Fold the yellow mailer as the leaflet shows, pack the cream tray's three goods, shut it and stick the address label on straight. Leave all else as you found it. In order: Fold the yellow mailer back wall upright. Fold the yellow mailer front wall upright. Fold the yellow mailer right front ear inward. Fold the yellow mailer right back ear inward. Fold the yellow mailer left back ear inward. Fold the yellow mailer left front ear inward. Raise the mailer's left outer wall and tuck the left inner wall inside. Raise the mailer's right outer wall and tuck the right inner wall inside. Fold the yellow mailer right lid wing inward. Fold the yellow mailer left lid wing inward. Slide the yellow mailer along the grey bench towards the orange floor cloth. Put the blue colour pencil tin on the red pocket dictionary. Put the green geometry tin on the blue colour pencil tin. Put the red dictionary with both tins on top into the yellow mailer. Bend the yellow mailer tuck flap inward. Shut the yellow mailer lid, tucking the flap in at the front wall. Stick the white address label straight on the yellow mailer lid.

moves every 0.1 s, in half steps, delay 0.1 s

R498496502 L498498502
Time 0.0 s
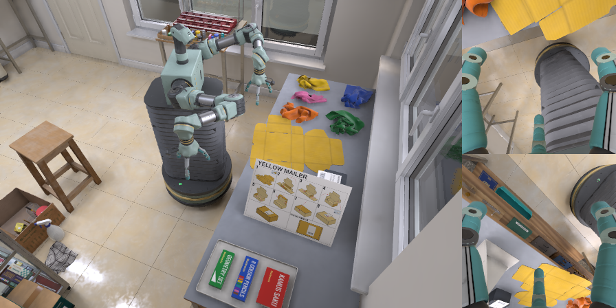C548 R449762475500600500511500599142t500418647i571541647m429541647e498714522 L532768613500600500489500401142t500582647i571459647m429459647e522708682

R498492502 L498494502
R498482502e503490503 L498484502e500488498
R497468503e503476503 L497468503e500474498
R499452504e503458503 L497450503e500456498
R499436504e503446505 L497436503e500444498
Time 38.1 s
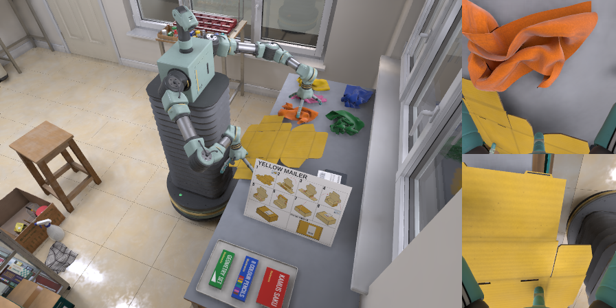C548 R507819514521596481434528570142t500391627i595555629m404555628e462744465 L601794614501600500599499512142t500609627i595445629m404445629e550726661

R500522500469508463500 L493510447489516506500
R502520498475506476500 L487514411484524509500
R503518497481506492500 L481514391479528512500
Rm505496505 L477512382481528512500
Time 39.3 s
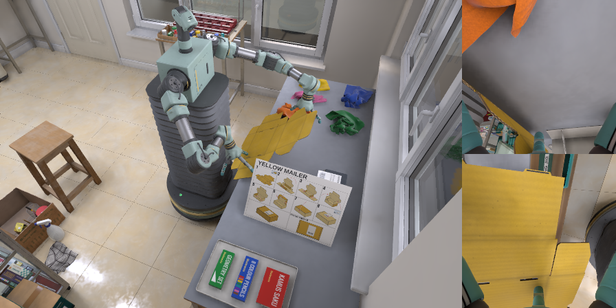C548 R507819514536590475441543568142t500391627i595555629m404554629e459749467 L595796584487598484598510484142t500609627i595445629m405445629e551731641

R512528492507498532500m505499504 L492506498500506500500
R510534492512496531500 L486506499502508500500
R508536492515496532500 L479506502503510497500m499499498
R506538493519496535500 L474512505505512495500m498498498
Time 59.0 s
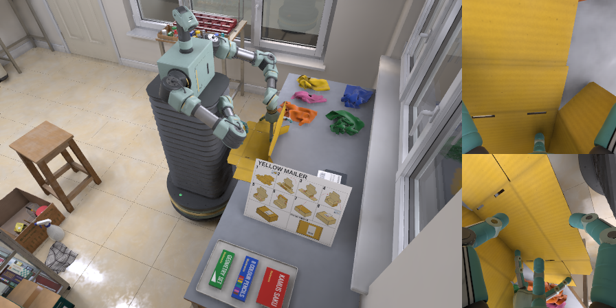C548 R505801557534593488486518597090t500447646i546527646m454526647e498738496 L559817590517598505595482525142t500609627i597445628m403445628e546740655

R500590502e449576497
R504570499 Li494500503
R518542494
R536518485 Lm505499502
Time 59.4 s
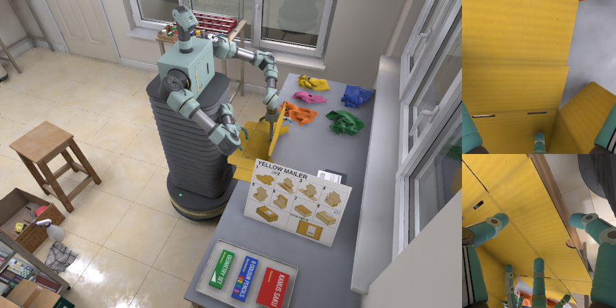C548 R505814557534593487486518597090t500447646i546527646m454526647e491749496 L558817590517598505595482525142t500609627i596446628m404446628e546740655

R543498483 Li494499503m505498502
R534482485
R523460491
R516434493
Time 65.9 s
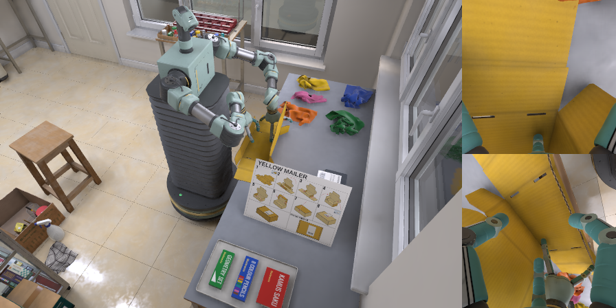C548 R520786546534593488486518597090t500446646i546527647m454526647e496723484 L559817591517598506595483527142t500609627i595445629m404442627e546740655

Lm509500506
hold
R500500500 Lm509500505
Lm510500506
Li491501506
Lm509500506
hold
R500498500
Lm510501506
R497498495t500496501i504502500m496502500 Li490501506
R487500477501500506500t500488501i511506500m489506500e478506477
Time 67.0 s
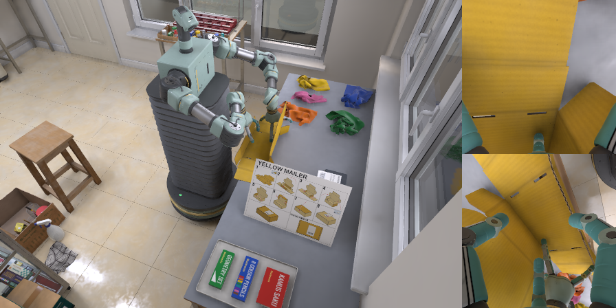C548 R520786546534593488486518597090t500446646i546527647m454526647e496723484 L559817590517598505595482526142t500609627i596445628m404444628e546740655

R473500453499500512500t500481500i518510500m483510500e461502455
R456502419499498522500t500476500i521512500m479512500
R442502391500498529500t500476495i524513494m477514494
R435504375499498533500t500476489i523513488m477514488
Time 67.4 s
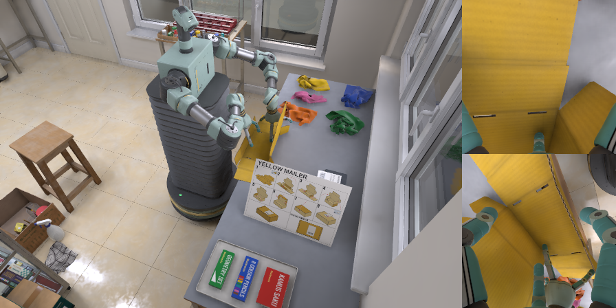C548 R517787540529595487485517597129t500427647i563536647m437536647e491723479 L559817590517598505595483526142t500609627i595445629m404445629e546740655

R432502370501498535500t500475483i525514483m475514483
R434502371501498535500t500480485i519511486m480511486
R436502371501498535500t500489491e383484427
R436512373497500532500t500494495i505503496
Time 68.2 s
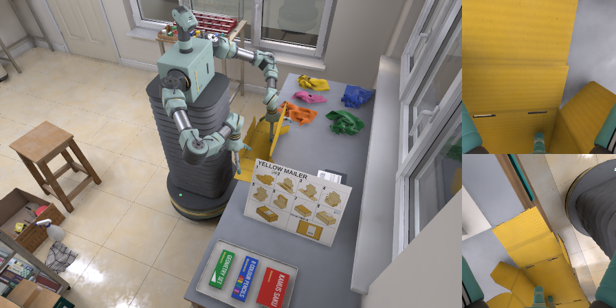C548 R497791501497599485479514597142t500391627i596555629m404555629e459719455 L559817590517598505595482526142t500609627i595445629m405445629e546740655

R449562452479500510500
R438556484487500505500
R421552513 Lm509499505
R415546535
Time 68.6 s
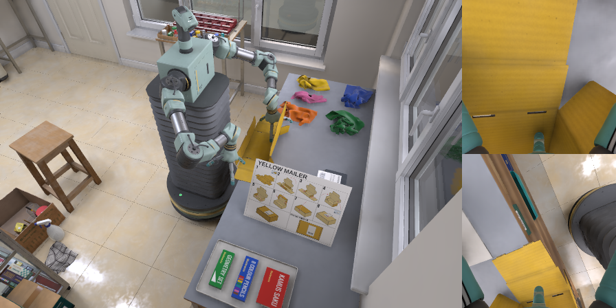C548 R488801491491596474478523595142t500391627i596555629m404555629e453723454 L559817590517598504595482526142t500609627i596444628m405445629e546740655

R418540546 Li489501507
R439526554
R460514559
R491504558
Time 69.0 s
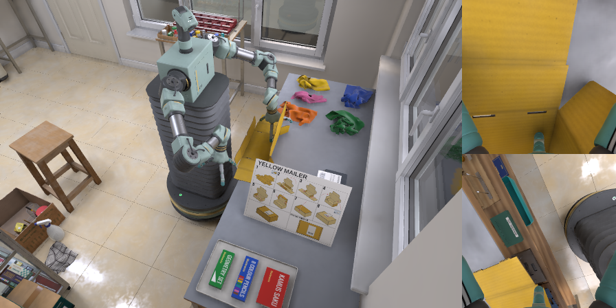C548 R476808497491596473478525594142t500391627i596555629m404555629e450729454 L559817590517598505595482526142t500609627i596445628m405445629e546740655

R516498549
R538492523
R555488494500496502500 Li489501507
R575486474501488504500
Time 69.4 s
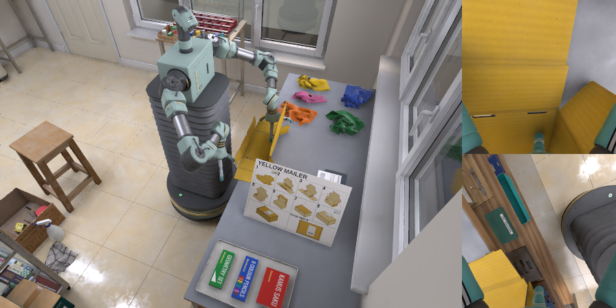C548 R476808504491596473477525594142t500391627i596555629m404555629e457732458 L559817590517598505595482526142t500609627i596445628m405445629e546740655

R592484465503480507500 Lm509498505
R602484473503474507500
R605484488503472507500m500500499
R602488510503470507500 Lm509499505
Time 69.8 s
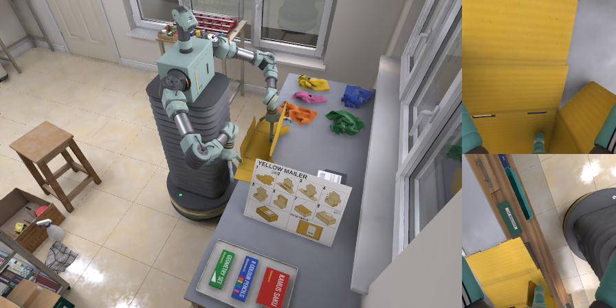C548 R488807500490596473469523592142t500391627i596555629m405556629e461729458 L559817590517598505595482526142t500609627i596445628m404445628e546740655

R596492527505470507500
R586504546511468505500m497500497
R575518557518466502500e541536538 Li489502507
R553532567525462499500
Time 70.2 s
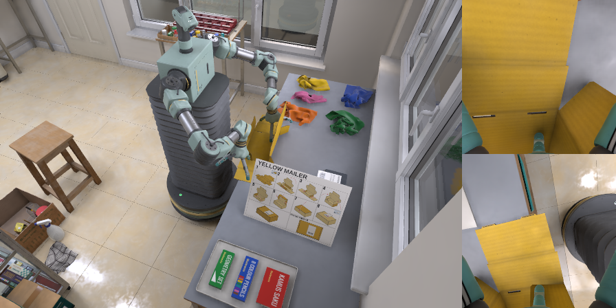C548 R504805503491596473453519586142t500391627i596555629m407555630e471728463 L559817590517598505595482526142t500609627i596444628m404445628e546740655

R534540569529460498500m496502496
R513544564528462496500m495503495 Li490502507m509499506
R498540557526466495500
Rm495504495
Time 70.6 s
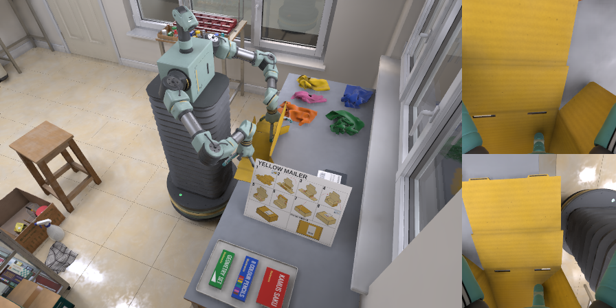C548 R511811513495599485437508577142t500391627i596555629m406553630e473736468 L559817590517598505595483526142t500609627i595445629m404444628e546740655

R494512517509490498500m495504495 Lm511500507
hold
Rm498502497
R499500504500498498500
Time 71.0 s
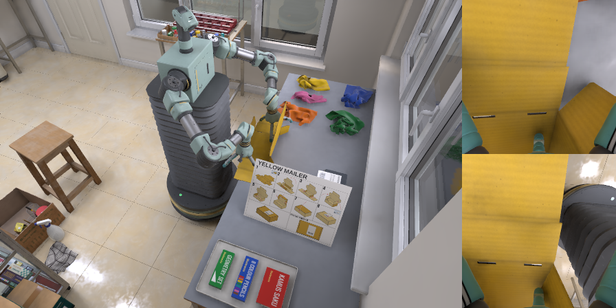C548 R510815518497600492430504571142t500391627i596555629m402556626e471740468 L559817590517598505595482526142t500609627i595445629m404444628e546740655

R500500502m500501499 Lm511500507
R505490489494506501500m499502498 Lm511501507
R509478469485518503500m499502498
R508470453479528504500
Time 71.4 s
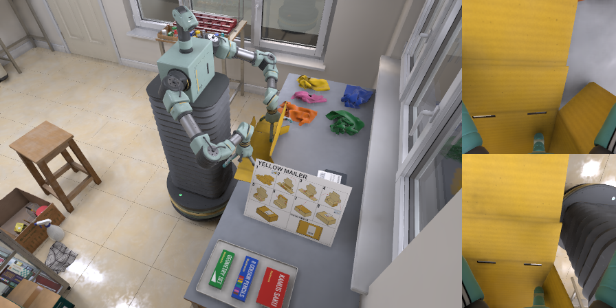C548 R510815517498600492430504571142t500391627i596555629m404555628e470740468 L559817590517598505595482526142t500609627i595445628m404444628e546740655

R499466447476532505500
R484468441475532503500 Li490502507
R468470442475532503500m499500499
R441474442478532499500m499500500
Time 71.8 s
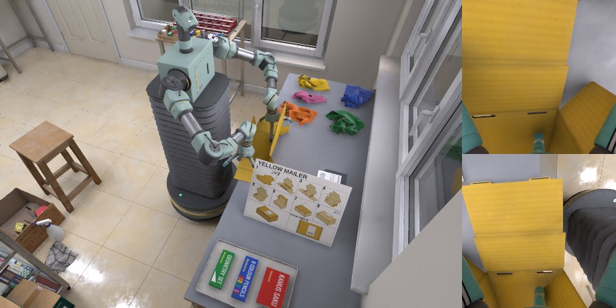C548 R511810510494598481442512580142t500391627i596555629m405556629e473734467 L559817590517598505595482526142t500609627i596445628m404445628e546740655

R424476444484534497500
R439482450487538493500
R471484457490542492500m501499501
R498486465488544489500
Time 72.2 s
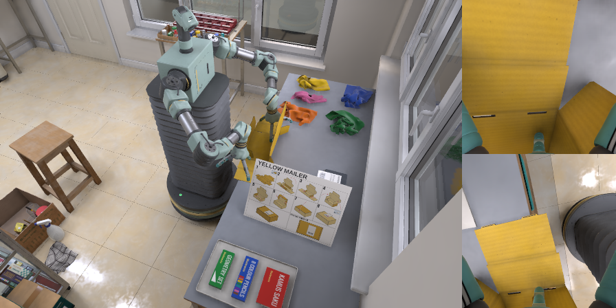C548 R501807500491596473457521588142t500391627i596555629m404556628e468729462 L559817590517598505595482526142t500609627i596445628m404445628e546740655

R512486466488548489500
R527490463490548488500
R546494459497546487500
R580504454509536486500
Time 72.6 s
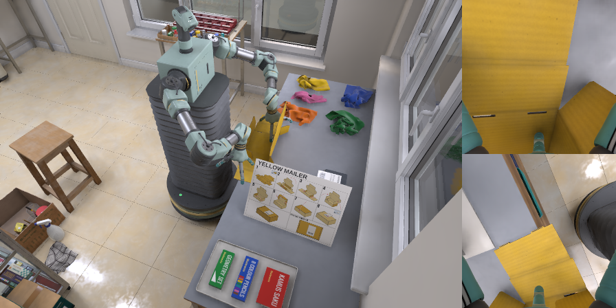C548 R502805494490595470481528594142t500391627i596555629m405555629e467726460 L559817590517598505595482526142t500609627i596445628m404445628e546740655

R609512450522524484500
R624516449530512484500
R623518453532506486500
R610510475525502489500
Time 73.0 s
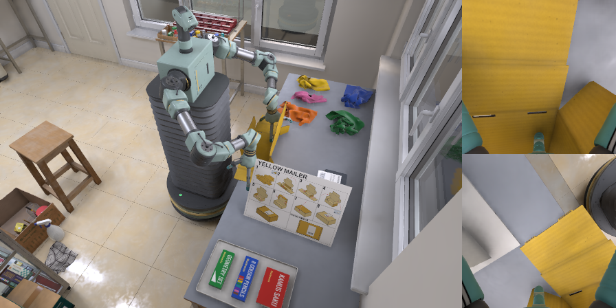C548 R516806487492597479499521598142t500391627i596555629m405555629e467727461 L559817590517598505595482526142t500609627i596445628m404445628e546740655

R591506497516502491500
R559500511
R532498511503500497500
hold
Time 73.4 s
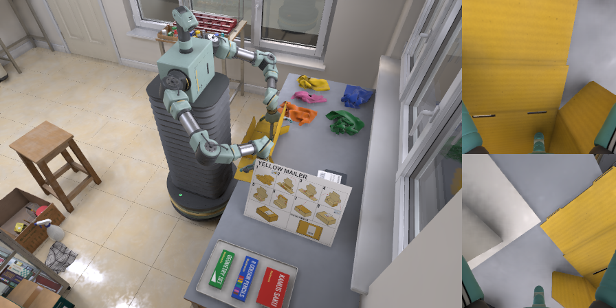C548 R531808485496599491501510600142t500391627i596555629m405555629e471730464 L559817590517598505595482526142t500609627i596445628m404445628e546740655

hold
hold
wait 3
R500498502 Li489502508
hold
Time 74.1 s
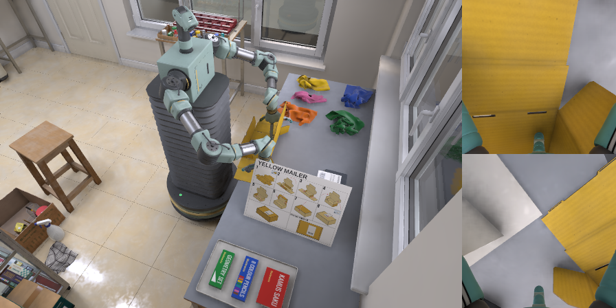C548 R533808486497600491501509600142t500391627i596555629m405555629e472730465 L559817590517598505595482526142t500609627i596445628m405445628e546740655

hold
R509496514 Li489502508
R514494528
R509492545 Li488502508
R492492554
R473492541493500503500
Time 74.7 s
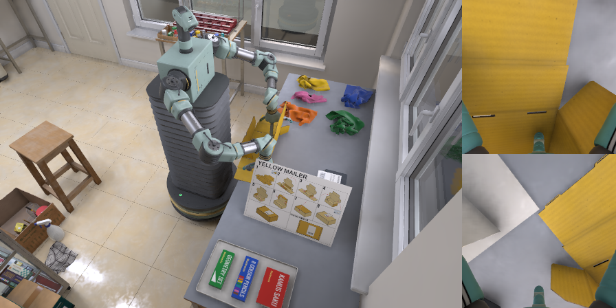C548 R535808489497600491501509600142t500391627i596555629m405555629e474730466 L559817590517598505595482526142t500609627i596445628m405445629e546740655

R455492519487500505500
R439492499476500509500
R428494492471498512500
R422498499468492514500
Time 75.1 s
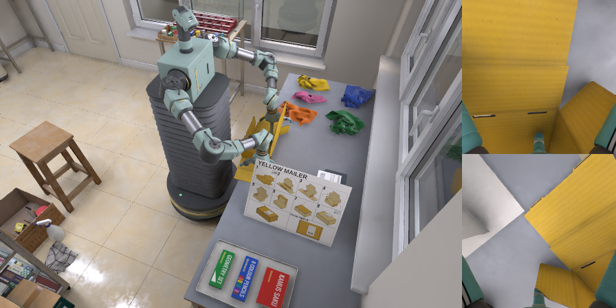C548 R529807493495599485501515599142t500391627i596555629m404555629e474729466 L559817590517598505595482526142t500609627i596445628m405445628e546740655

R422502511470488514500
R420502530483486513500m501500500e498504500
R424500547496486507500
R441498565505486505500
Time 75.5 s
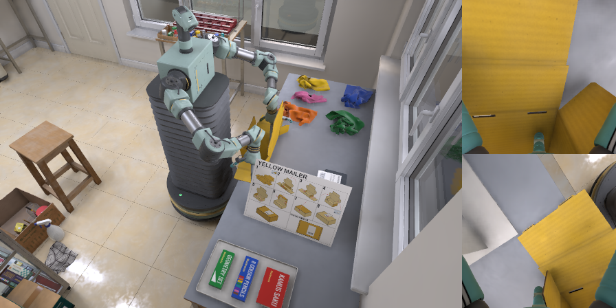C548 R517807493490595470495530595142t500391627i596555629m404555629e475727466 L559817590517598505595482526142t500609627i596445628m404445628e546740655

R462500578508486502500
R489510588512488501500
R512520593517492498500m499503498
R539530584524496493500
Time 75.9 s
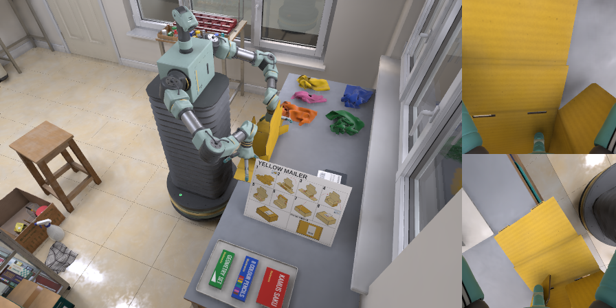C548 R510807503491596472488527596142t500391627i596555629m406553630e475729467 L559817590517598505595482526142t500609627i596445628m405445629e546740655

R560534573526498491500m498504497
R571534550527498490500m497503497
R570530534523498491500
R548520517
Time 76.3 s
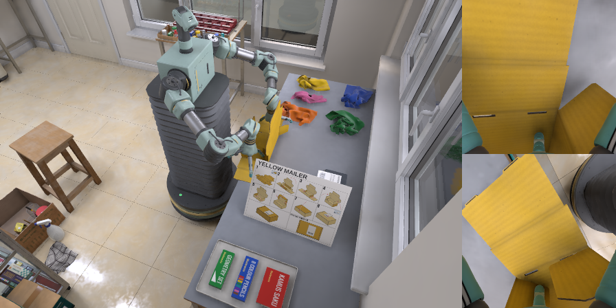C548 R517812516494599484487515598142t500391627i596555629m406556629e479735472 L559817590517598505595482526142t500609627i596445628m405445628e546740655

R523508507m498501498
Rm499500499
hold
R502498500m498499499
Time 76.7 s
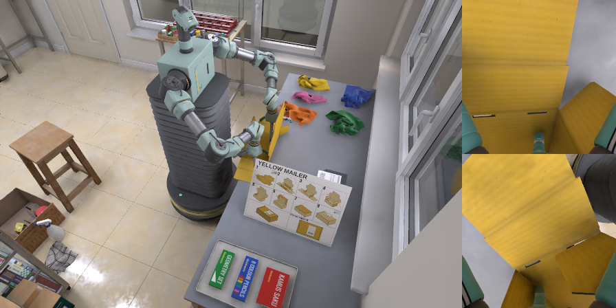C548 R522815518497600491487509599142t500391627i596555629m404557628e479738473 L559817590517598505595482526142t500609627i596445628m405445628e546740655

hold
R482494496495502503500m499499499
R457486491489502504500m499498499 Lm510500506
R439480480482502506500
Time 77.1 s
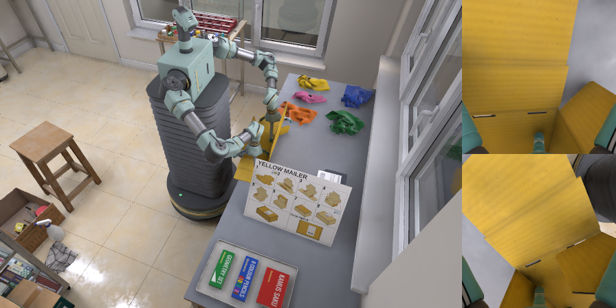C548 R522815518497599490487509599142t500391627i596555629m404556628e479738473 L559817590517598505595482526142t500609627i596445628m404445628e546740655

R435478471480500508500
R442476459478500507500m496501497
R451476444477502509500m496502497 Li488501508
R465478427480506508500m498502498
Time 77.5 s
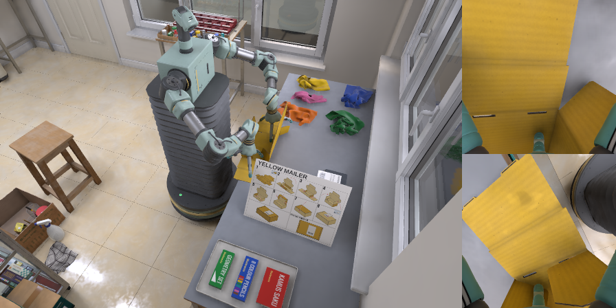C548 R513812514494598481487518597142t500391627i596555629m406553630e478734470 L559817590517598505595482526142t500609627i596445628m404445628e546740655

R479478418482508506500
R489460428493496505500
R497438448503480503500
R500414461513466505500e454450457 Li488502508
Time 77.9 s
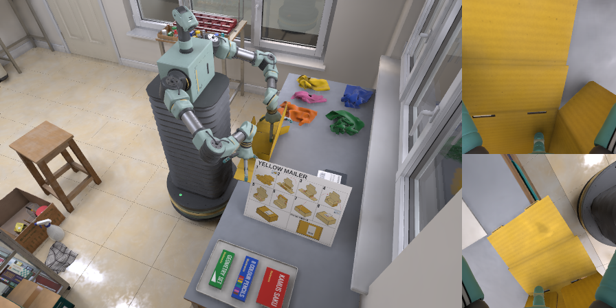C548 R509808502490595472488527596142t500391627i596555629m405555629e474729466 L559817590517598505595482525142t500609627i596444628m405445628e546740655

R501404466517460506500e450450458
R502414474517462506500
R500430492515468505500
R494452525517472508500
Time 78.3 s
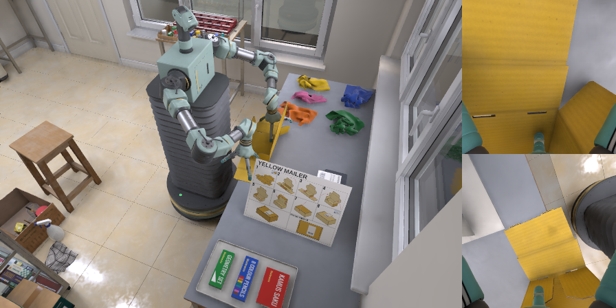C548 R509795496493597478470519593142t500391627i596555629m405555629e467721459 L559817590517598505595482526142t500609627i596445628m405445628e546740655

R493468560520474511500
R490480594524472513500
R488488618527472516500 Lm509500506
R488490630527470518500
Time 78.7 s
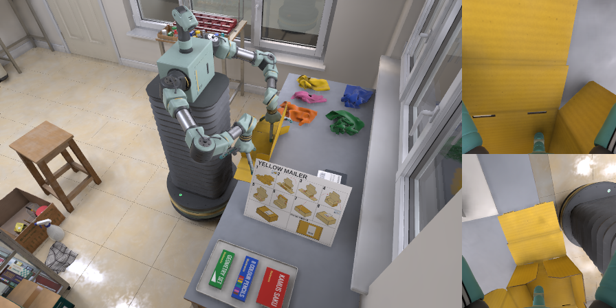C548 R508789502491599486455508589142t500391627i596555629m405555629e468719459 L559817590517598505595482526142t500609627i596445628m404445628e546740655

R487492632529472519500
R488492628529470519500 Lm510500507
R489492627529472519500
R491490625529470519500
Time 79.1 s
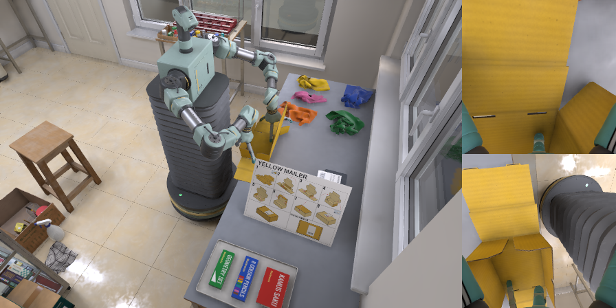C548 R506788523482598499442491581142t500391627i596555629m405555629e478720466 L559817590517598505595482526142t500609627i595444629m404444628e546740655

R493490623529470517500 Li489503508m511501508
R496492614527472516500e554536561 Lm512501508
R497496600526476514500
R499514578520482513500 Li490503508m512502509
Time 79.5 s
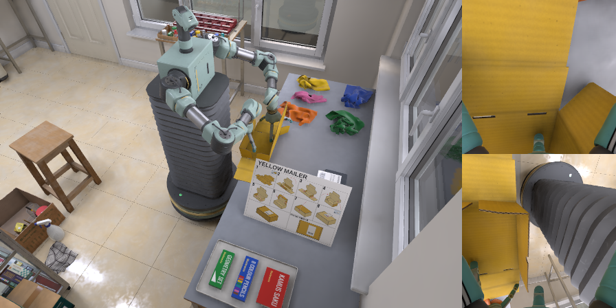C548 R504787542472596509432473568142t500391627i596555629m405555629e487724475 L559817590517598505595482526142t500609627i595444629m403444627e546740655

R501536553514488509500
R504570528 Lm512502509
R505596507
R505608497 Li489504509
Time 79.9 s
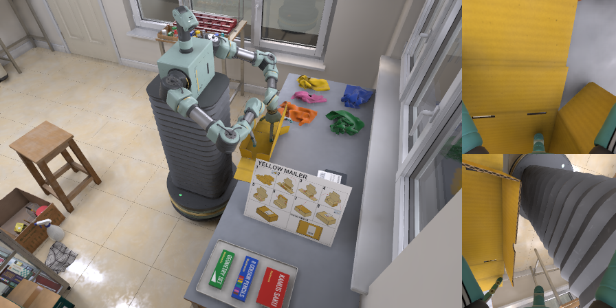C548 R504791552465593515428463559142t500391627i596555629m405555629e491731482 L559817590517598505595482526142t500609627i596444628m404444627e546740655

R503602495 Lm513503509
R500580498
R496560501 Lm513503509
R493548505500500498500
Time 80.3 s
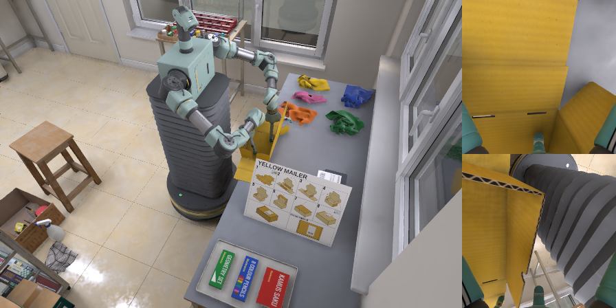C548 R505807552465592516428463559142t500391627i596555629m405555629e487743485 L559817590517598505595482526142t500609627i596444628m404444628e546740655

R490544506 Li488504509
R491540504
Rt500501501
hold
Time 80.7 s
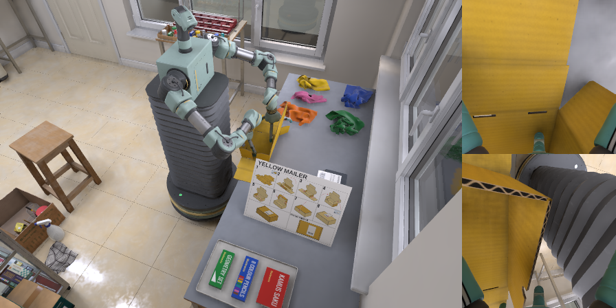C548 R504811553472595513427470561142t500390626i596555629m405555629e486745485 L558817590518598505595482526142t500609627i596446629m404445629e546740654

Rt500502501
hold
Rt500502501 Li489502508
R494522499t500502501 L498516508
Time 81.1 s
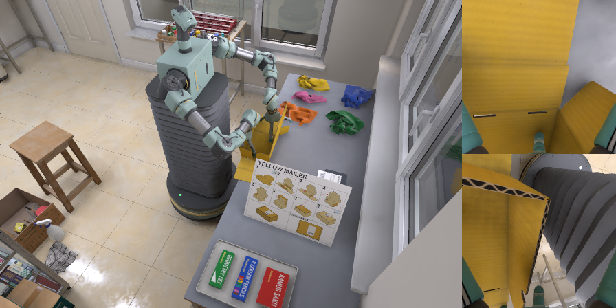C548 R504812553474596511426473562142t500391627i596555629m405555629e486746486 L558817590517598505595482526142t500609627i596446629m404445629e546740654

L501496506
L503470507i488502508
L502452509m512501508
L504440511505498495500i493501505
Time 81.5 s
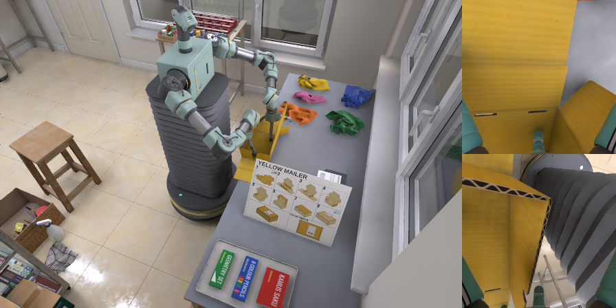C548 R505812553475596511427474562142t500391627i596555629m405555629e486746485 L558815591518598506595481526142t500609627i589446634m410445632e546739655

L499444524507488497500i505499497m498500499
L493456541510476500500i510498493m491499494
L488468557514464503500m490499493
Rt500500501 L483474566515458505500m493499495
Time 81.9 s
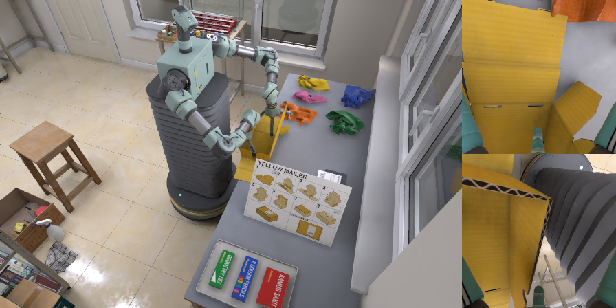C548 R505812553475596511427474562142t500392627i596555629m405555629e486746485 L558807595519598511593479531142t500609627i592446632m410446633e548734656

L483476570517456506500i503499498m496499497
L484478572518454504500
Rt500501501 L496484585516456500500
L508492596516458493500
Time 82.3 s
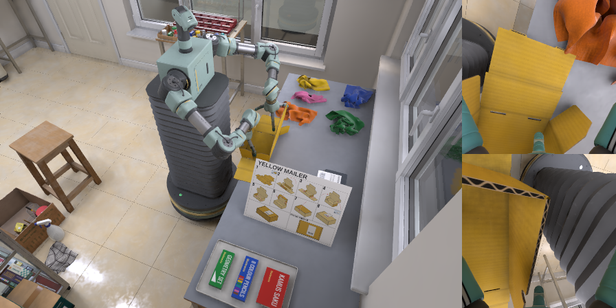C548 R504812553475596511427473562142t500390627i596555629m405555629e486746485 L555803606512597523583477550142t500609627i596444629m405444628e549728659

L513496589512466490500
L513500570510476492500
L509500543
Rt500502502 L504500519505494497500
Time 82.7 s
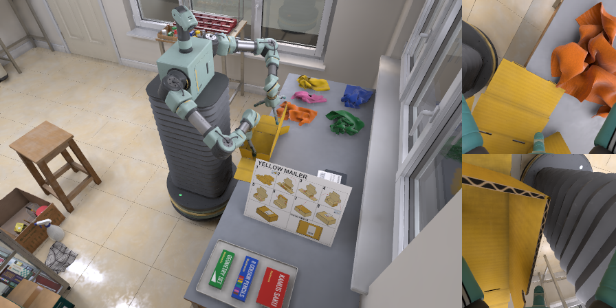C548 R505812553475596511427473563142t500390627i596555629m405555629e486746485 L557803620512594531572471563142t500609627i596445629m404444628e548724667

L503500507
hold
L500500498500500500500
hold
Rt500503502 L505500497
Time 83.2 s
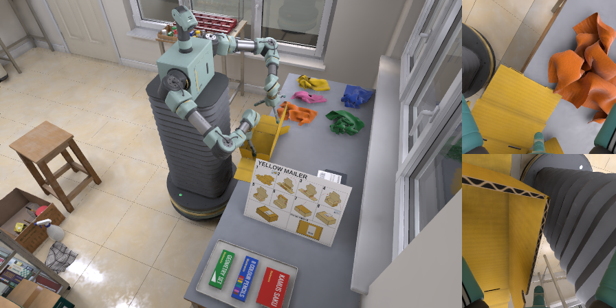C548 R504812553475596511427473562142t500390627i596555629m405555629e486746485 L557803621512594532571469564142t500609627i596445629m404444628e548724668

L524504493493500503500
L551510484487498505500
L588520474476496507500
L612526465469494510500
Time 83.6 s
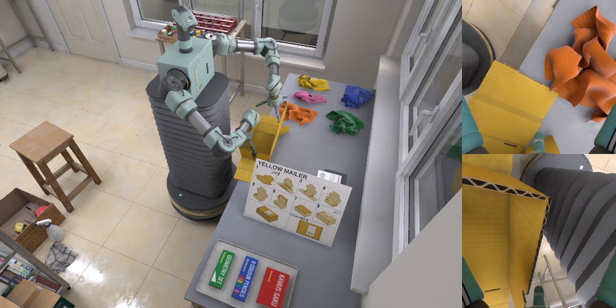C548 R505812553475596511427473563142t500391627i596555629m405555629e486746485 L561804620510595529571473565142t500609627i596445629m404444628e548725669

L609524462470496508500
L587518460476496507500
L560508452
L536502440
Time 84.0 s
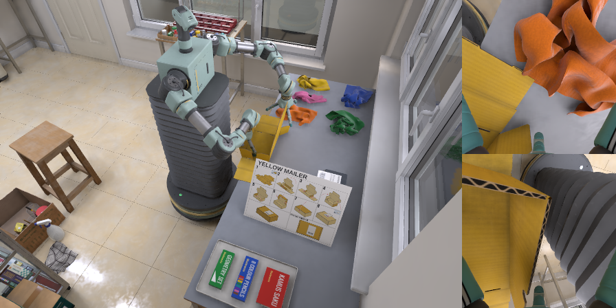C548 R505812553475596511427474563142t500391627i596555629m405555629e486746485 L577808614505599515570486570142t500609627i596445629m404444628e547729667

L505496440
L481494449
L465492466
L461492483502500498500
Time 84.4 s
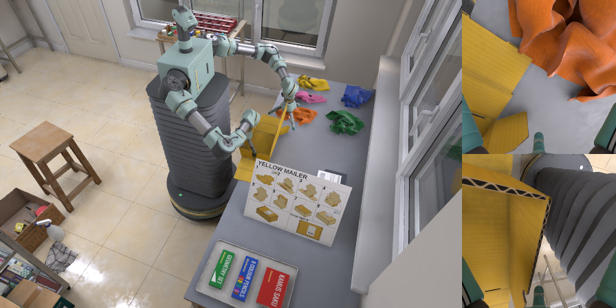C548 R505812553475596511427473563142t500391627i596555629m405555629e486746485 L578808606505599513570488570142t500609627i596445629m404444628e549730660

L462490514509502496500
L458488542518500494500
L446492552525496489500
L433498545529490488500
